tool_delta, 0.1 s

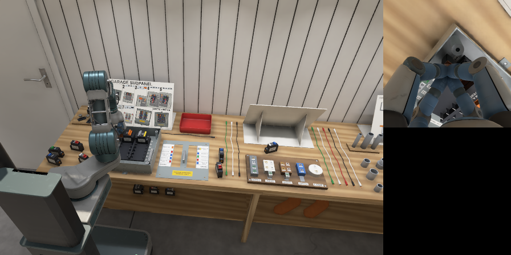R -436 1067 1205, 0 100 0, 98 0 -19, 2, tips 0 -11 154, 11 0 155, 0 10 155, -10 0 154. Base. Camera 1939, 1 65 76, 100 -1 0

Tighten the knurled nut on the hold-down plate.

R502499499500500499505t500491502i508500501m500508501r492500501 B500500500
